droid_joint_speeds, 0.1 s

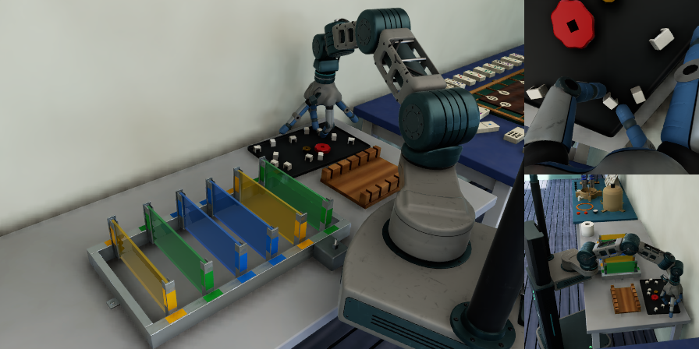R joints 73 -30 60 61 0 59 -3, 483 -503 21, 0 0 -100, 77 -63 0, 28, tips 0 -24 157, 124 0 138, 0 23 157, -124 0 138. Torso joints 584. Base. Camera 1 741 692, 40 -74 -54, -87 -49 2

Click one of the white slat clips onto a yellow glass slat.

[0.00, 0.00, -0.02, 0.01, 0.00, 0.02, 0.00, 0.85, 0.000, 0.050, -0.002, 0.000, 0.000, 0.000, 0.000, -0.046, -0.002, 0.000, 0.000, 0.000, -0.001, 0.000, 0.000, 0.00]
